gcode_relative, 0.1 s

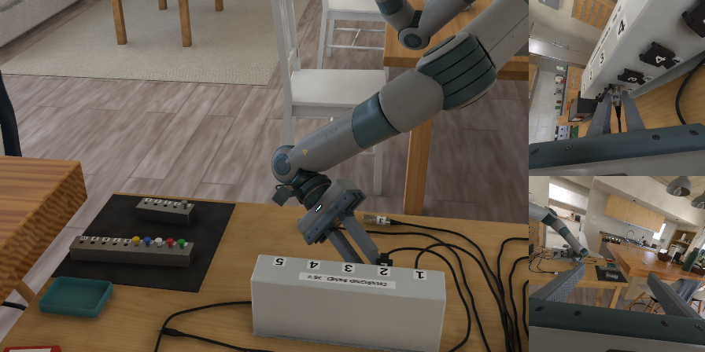R 566 -104 376, 32 95 -7, 94 -31 14, 128. L 370 748 67, -63 64 -43, 58 3 -81, 22. Camera 372 1613 761, 18 -85 -50, -98 -19 -3

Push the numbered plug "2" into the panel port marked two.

T2 G91 G1 X-0.3 Y1.3 Z0.6 A0.0 B0.0 C0.0 S32.4
